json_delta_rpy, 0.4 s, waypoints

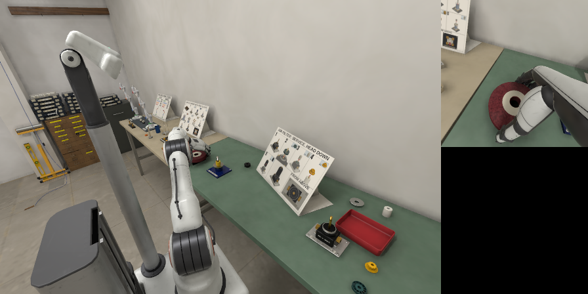R 409 802 45, -1 37 -93, 100 0 -1, 136, tips 23 -15 175, 31 151 176, 5 149 177, -18 144 173, -39 143 148. Base. Camera -22 -403 715, 42 79 -44, 86 -51 -10

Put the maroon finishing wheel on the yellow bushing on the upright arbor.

{"arm": {"position": {"x": 0.0, "y": 0.9, "z": 27.5}, "rotation": {"roll": 0.2, "pitch": -0.3, "yaw": 0.0}, "grip": 0.95, "thumb": {"thumb_x": -3.0, "thumb_y": 34.9, "thumb_z": 3.9}, "index": {"index_x": -2.0, "index_y": -24.3, "index_z": 6.1}, "middle": {"middle_x": 1.0, "middle_y": -16.7, "middle_z": 1.6}, "ring": {"ring_x": 0.5, "ring_y": -5.7, "ring_z": 1.0}, "little": {"little_x": 0.4, "little_y": -0.5, "little_z": 0.1}}, "base": {"forward": -0.1, "left": 0.1, "turn_left": 0.0}}
